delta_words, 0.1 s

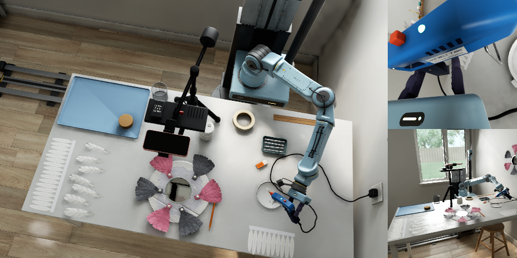R 470 1497 273, -45 34 -83, -36 77 52, 50. Base. Camera 1617, 4 92 40, 100 -4 0

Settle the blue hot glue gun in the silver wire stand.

R right 35 down 38 near 8 tipaway 1 ccw 1 tipleft 2 close 5
